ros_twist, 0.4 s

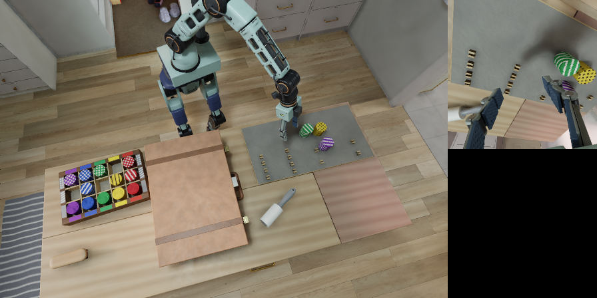R 592 274 173, 30 13 -95, -41 91 0, 78. Base. Camera 888 -196 1116, -34 16 -93, 44 90 -1

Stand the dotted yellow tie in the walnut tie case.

twist: {linear: {x: 0.017, y: 0.235, z: -0.047}, angular: {x: -0.01, y: 0.03, z: 0.24}}
gripper: {position: 0.078}
cmd_vel: {linear: {x: 0.000, y: 0.000}, angular: {z: 0.000}}
